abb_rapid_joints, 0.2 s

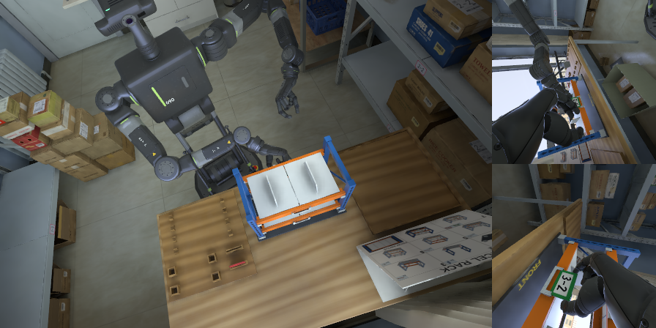R joints 61 -4 -85 81 3 -61 4, 516 190 118, 79 -20 -58, 24 97 1, 38, tips 15 10 125, 16 82 125, 6 44 71, -10 40 63, -21 39 57. L joints 87 110 -105 127 133 -29 -127, 338 363 174, 77 0 -64, 0 100 0, 24, tips 15 -27 125, 24 -66 125, 6 -66 125, -10 -40 66, -22 -39 59. Torso joints 366. Base. Camera 899 -2 1069, -47 8 -88, 51 84 -19
T_ROB_R: MoveAbsJ [61.3,-4.4,-85.3,81.5,3.3,-60.8,4.0], vmax, fine, tool0;
T_ROB_R: g_MoveTo 38.2;
T_ROB_R: Set_thumb [15.0,9.5,124.6];
T_ROB_R: Set_index [15.6,81.9,125.3];
T_ROB_R: Set_middle [6.0,43.6,70.6];
T_ROB_R: Set_ring [-10.1,40.3,63.0];
T_ROB_R: Set_little [-21.3,39.5,56.9];
T_ROB_L: MoveAbsJ [86.6,109.9,-105.4,126.8,132.6,-28.6,-127.1], vmax, fine, tool0;
T_ROB_L: g_MoveTo 24.3;
T_ROB_L: Set_thumb [14.7,-27.2,124.7];
T_ROB_L: Set_index [23.6,-66.4,125.4];
T_ROB_L: Set_middle [6.0,-66.5,125.1];
T_ROB_L: Set_ring [-10.1,-40.2,65.8];
T_ROB_L: Set_little [-21.5,-39.2,59.2];
Set_torso [365.7];
Set_base [0.0,0.0,0.0];

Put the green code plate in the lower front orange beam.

T_ROB_R: MoveAbsJ [61.1,-4.6,-85.4,81.3,2.7,-60.9,4.4], vmax, fine, tool0;
T_ROB_R: g_MoveTo 34.5;
T_ROB_R: Set_thumb [14.9,12.1,124.6];
T_ROB_R: Set_index [15.8,79.0,125.2];
T_ROB_R: Set_middle [6.0,43.6,70.5];
T_ROB_R: Set_ring [-10.2,40.5,63.5];
T_ROB_R: Set_little [-21.0,39.5,56.8];
T_ROB_L: g_MoveTo 24.4;
T_ROB_L: Set_thumb [14.6,-27.0,124.7];
T_ROB_L: Set_index [23.6,-67.0,125.4];
T_ROB_L: Set_ring [-10.2,-39.9,65.9];
T_ROB_L: Set_little [-21.4,-39.4,59.5];
Set_base [0.0,0.1,0.0];
